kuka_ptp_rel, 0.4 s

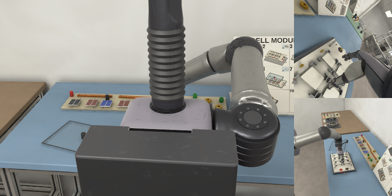R joints 108 6 55 89 100 94 -18, 464 -31 55, -2 0 -100, 1 -100 0, 81, tips 13 -8 104, 20 86 105, 5 86 105, -8 34 56. Torso joints 792. Base. Camera -544 -68 694, 88 16 -45, 15 -99 -5

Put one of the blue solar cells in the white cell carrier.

PTP_REL {A1 3.63, A2 1.22, A3 1.90, A4 1.31, A5 2.13, A6 2.66, A7 -1.22}
GRIP(80.2)
